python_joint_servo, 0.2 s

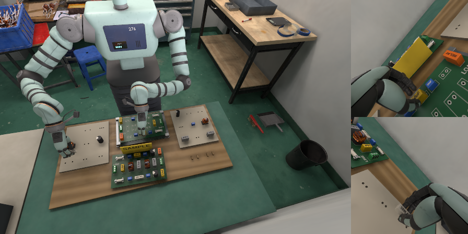R joints 27 55 -24 107 62 -83 62, 508 -311 88, 0 0 -100, 100 0 0, 8, tips 13 29 104, 20 49 105, 5 49 105. L joints 39 13 -46 103 43 -115 93, 456 2 65, 1 1 -100, -100 6 -1, 16, tips 12 -25 105, 20 -54 105, 6 -53 106. Torso joints 312. Base. Camera 897 32 757, -57 17 -80, 23 97 5
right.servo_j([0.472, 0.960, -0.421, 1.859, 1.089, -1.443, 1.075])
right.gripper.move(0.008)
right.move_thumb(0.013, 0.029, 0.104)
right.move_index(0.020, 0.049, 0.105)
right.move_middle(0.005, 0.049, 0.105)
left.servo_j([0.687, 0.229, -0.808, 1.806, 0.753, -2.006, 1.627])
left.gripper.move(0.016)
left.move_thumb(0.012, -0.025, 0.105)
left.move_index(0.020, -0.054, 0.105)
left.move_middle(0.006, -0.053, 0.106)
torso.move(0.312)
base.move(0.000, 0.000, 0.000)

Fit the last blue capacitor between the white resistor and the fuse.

right.servo_j([0.486, 0.903, -0.480, 2.000, 1.056, -1.603, 1.271])
right.gripper.move(0.000)
right.move_thumb(0.014, 0.039, 0.101)
right.move_index(0.019, 0.044, 0.104)
right.move_middle(0.005, 0.044, 0.103)
left.servo_j([0.666, 0.258, -0.746, 1.882, 0.811, -2.084, 1.621])
left.gripper.move(0.019)
left.move_thumb(0.012, -0.023, 0.105)
left.move_middle(0.006, -0.055, 0.106)
